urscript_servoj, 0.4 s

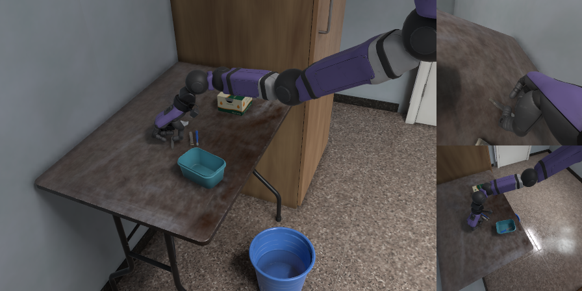R joints 15 49 38 -44 -51 -3, 691 -36 771, 0 0 -100, 86 51 0, 5, tips 17 30 104, 18 64 105, 7 36 86, -9 32 78, -18 32 70. Torso joints 202. Camera 41 832 1554, 38 -70 -60, -90 -43 -6
servoj([0.2663, 0.8505, 0.6717, -0.7606, -0.8886, -0.0532])
rq_move(241)
set_thumb([0.017, 0.030, 0.104])
set_index([0.018, 0.064, 0.105])
set_middle([0.007, 0.036, 0.086])
set_ring([-0.009, 0.032, 0.078])
set_little([-0.018, 0.032, 0.070])
set_torso([0.202])

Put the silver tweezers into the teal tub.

servoj([0.2825, 0.8473, 0.6629, -0.7931, -0.8891, -0.0602])
rq_move(243)
set_thumb([0.018, 0.031, 0.104])
set_index([0.018, 0.065, 0.105])
set_middle([0.006, 0.036, 0.087])
set_ring([-0.009, 0.031, 0.077])
set_little([-0.017, 0.032, 0.070])
